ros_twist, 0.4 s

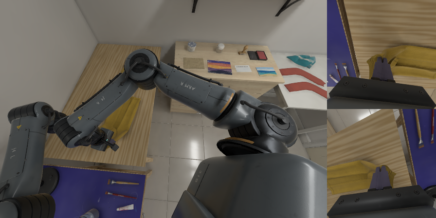R 479 35 153, 0 0 -100, -31 95 0, 3. L 621 78 153, -1 0 -100, 30 -95 0, 3. Base. Head -56 65. Camera 194 -51 772, 24 -35 -90, -83 -56 0

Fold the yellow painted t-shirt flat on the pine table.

right_twist: {linear: {x: 0.000, y: 0.000, z: 0.019}, angular: {x: 0.00, y: 0.00, z: 0.00}}
right_gripper: {position: 0.002}
left_twist: {linear: {x: 0.000, y: 0.000, z: 0.019}, angular: {x: 0.00, y: 0.00, z: 0.00}}
left_gripper: {position: 0.002}
cmd_vel: {linear: {x: 0.000, y: 0.000}, angular: {z: 0.000}}
head: {pan: 0.00, tilt: 0.00}
